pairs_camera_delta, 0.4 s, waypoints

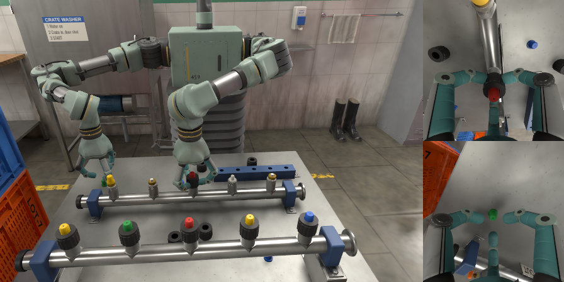R -350 113 860, 2 87 49, 98 -11 17, 36, tips 0 -26 133, 23 13 133, -23 12 133. L -51 120 738, 1 87 49, -44 -43 78, 28, tips 0 24 132, 20 -9 132, -19 -10 131. Base. Camera 549, -1 -87 -49

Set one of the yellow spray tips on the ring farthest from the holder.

R: position x=+0 y=+0 z=+0 rotation rx=-0.2 ry=+0.3 rz=+0.1 grip=-1 thumb thumb_x=+0 thumb_y=+1 thumb_z=+0 index index_x=+0 index_y=+0 index_z=+0 middle middle_x=+0 middle_y=+0 middle_z=+0 | L: position x=-1 y=+0 z=+0 rotation rx=+0.3 ry=+15.8 rz=+8.7 grip=-14 thumb thumb_x=+0 thumb_y=-7 thumb_z=-4 index index_x=-7 index_y=+9 index_z=-6 middle middle_x=+11 middle_y=+1 middle_z=-5 | base forward=+0 left=+0 turn_left=+0.0
